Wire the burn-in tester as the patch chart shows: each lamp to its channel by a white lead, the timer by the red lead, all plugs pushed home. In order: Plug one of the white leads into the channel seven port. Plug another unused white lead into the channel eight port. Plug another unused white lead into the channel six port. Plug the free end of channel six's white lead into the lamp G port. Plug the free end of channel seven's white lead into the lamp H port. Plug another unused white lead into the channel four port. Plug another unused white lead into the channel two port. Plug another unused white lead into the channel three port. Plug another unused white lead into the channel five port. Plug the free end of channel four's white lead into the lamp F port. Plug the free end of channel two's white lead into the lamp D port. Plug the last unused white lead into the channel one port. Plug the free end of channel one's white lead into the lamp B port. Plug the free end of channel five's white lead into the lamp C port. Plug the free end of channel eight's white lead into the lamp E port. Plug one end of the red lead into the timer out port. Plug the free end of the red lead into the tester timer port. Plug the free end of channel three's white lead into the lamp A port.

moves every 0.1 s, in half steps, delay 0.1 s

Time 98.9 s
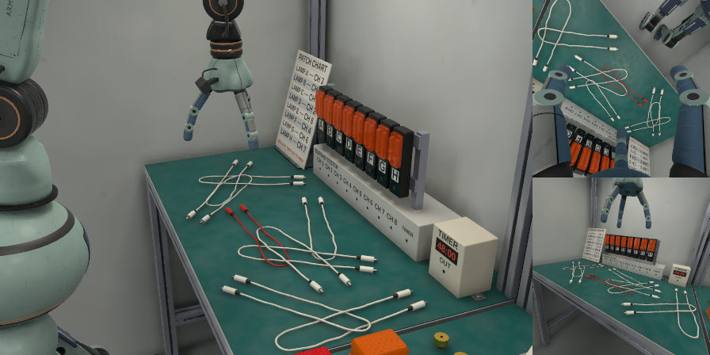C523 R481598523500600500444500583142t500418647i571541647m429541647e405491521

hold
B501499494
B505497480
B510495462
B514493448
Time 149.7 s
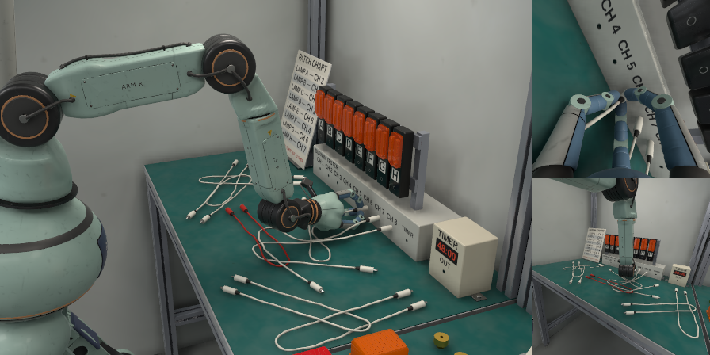C523 R552668571578528556562452438007t500489645i513507646m493504646e480565533

hold
R501502498500496500500
R504504498501494498500
R507502500
R509502501t500519489i474486482m524487481
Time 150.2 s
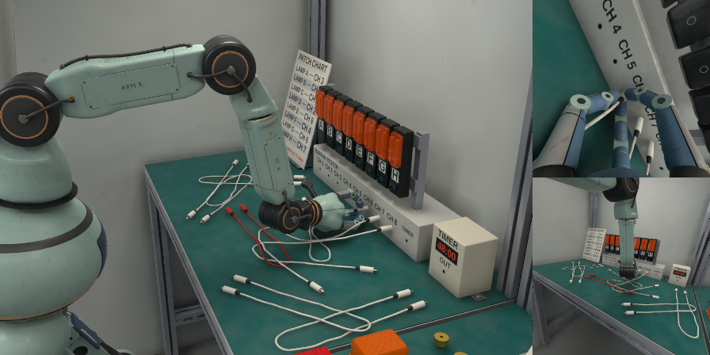C523 R553668571576528558563452440007t500489645i513506646m493504646e480567531

R512500503t500521487i471485479m527485478
R516500505t500523485i468483475m529484474
R516500508
R516502508m529485475
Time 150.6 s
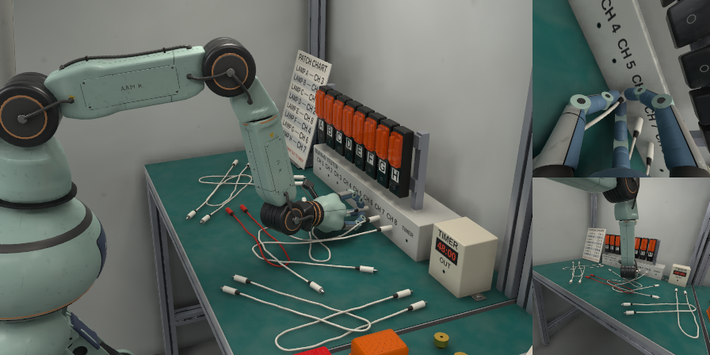C523 R553668571576527558563452440006t500489645i513505645m493502645e480567531

R516502508i469484476m528486476
hold
hold
R505502503
R497502501
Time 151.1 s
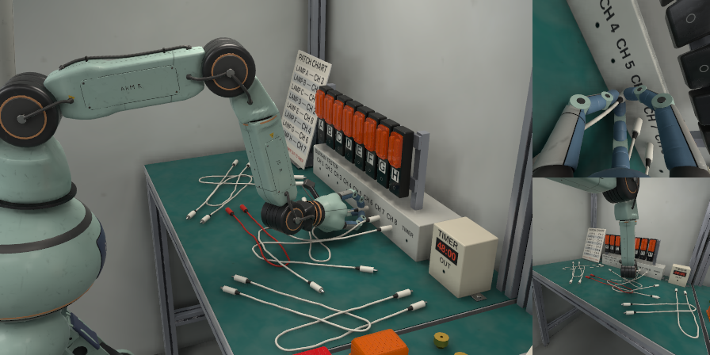C523 R554668571577527558563452439006t500488645i513505645m493501644e480567531

R493502500
R491502499
hold
hold
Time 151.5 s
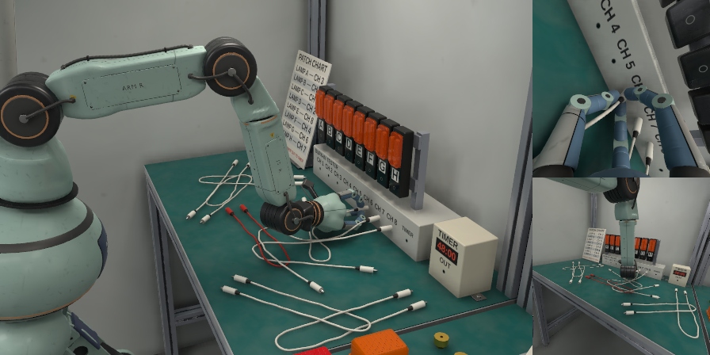C523 R553668571577527558563452439006t500489645i514506645m494502645e480566531

Ri469484477m527486477
Rt500515490i476488484m519490485
Rt500501498i492497496m502500497
Rt500490501i504504501m489508502
R494502499t500489502i506505501m487508502
Rt500489502i506505501m487509502
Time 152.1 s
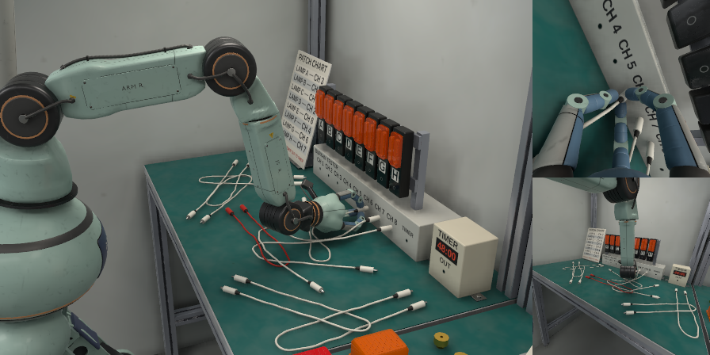C523 R552668571576528558563452440019t500482646i516509646m486508646e480566531

Rt500496500m490506501
Rt500499500i501501500m494504500
R497500498t500501500
R476492492499500506500m499501500
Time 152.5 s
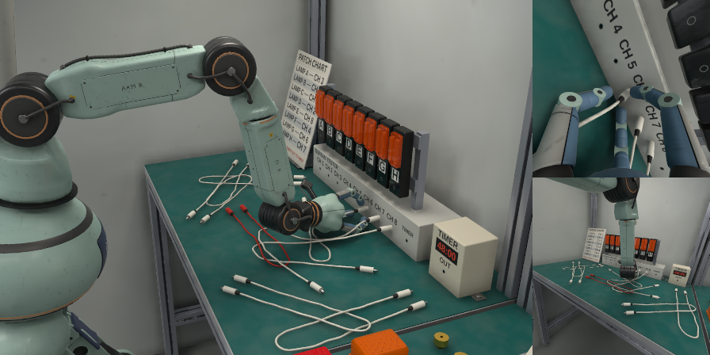C523 R552668571576528558564452440032t500477647i520512647m477513646e480566531

R456482487494502510500
R435462487474502512500m501500501
R423446494450500511500m502499501
R428438509430492510500m504498500
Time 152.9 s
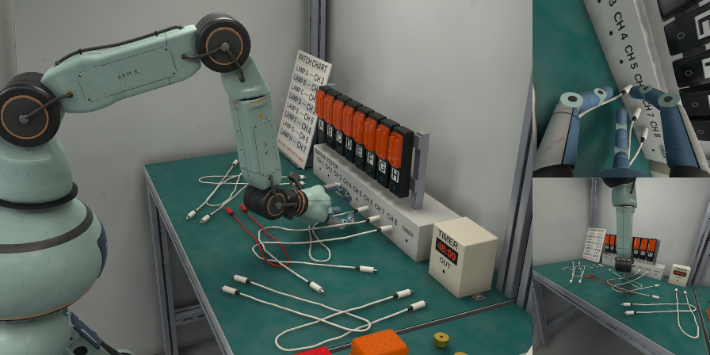C523 R539661568574544551567446449032t500478647i519511647m477514647e474548534

R440444524419484513500t500502500i498499500m505497499
R454456540422476520500t500506498i493496497m507496497
R467466550434470527500t500502500i498499500m503498500
R477476552449468536500t500506498i492495497m508495497
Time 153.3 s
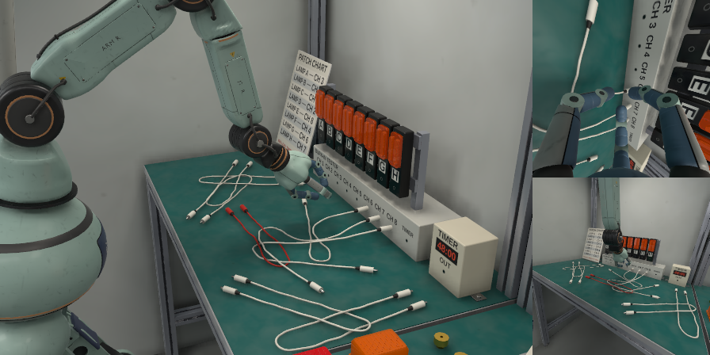C523 R529652575561574529578438494021t500482646i515509645m483510646e459525543

R486488545460472541500t500498501i502501501m499500501
R493496538469474538500
R493504538480476532500
R492508540485476531500i502501501
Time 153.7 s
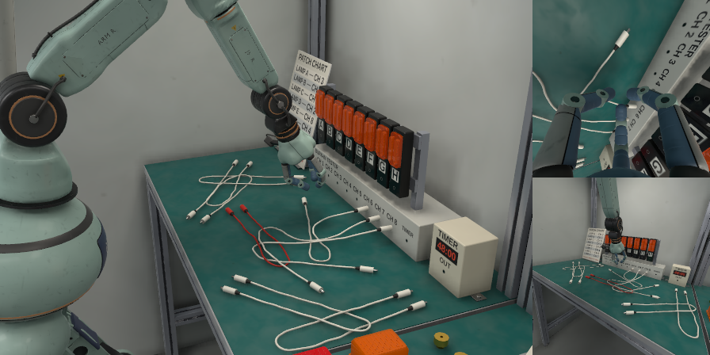C523 R525652583533592519590463523023t500480647i516510646m483510646e457524547

R494508536486476529500
R496522540490472531500
R497544546498466534500
R498548537502472527500
